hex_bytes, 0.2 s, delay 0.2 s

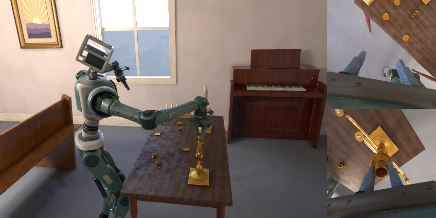R 186 657 1319, -1 100 -1, 77 1 -63, 29. L -318 552 2064, 39 91 13, 33 -1 -94, 73. Base. Camera 930, -1 34 94, 100 3 0

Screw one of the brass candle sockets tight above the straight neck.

7FE7FA8017E97F5D5AFED800800800800800800559800800800
